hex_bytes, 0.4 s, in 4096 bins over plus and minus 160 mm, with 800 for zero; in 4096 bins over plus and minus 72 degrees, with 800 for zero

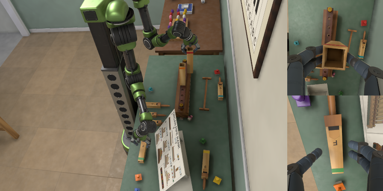R -215 1412 784, 0 100 1, 99 0 -15, 54, tips 0 -36 145, 12 35 146, -12 35 146. L 157 1093 1284, 2 97 25, 99 2 -15, 35, tips 0 25 144, 12 -27 146, -12 -27 146. Base. Camera 1481, -11 76 64, 99 14 0

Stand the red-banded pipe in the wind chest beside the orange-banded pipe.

8008008008008008009348008008008008008008008008007D25CB875800800800D5B800800800800800800800800800800800800
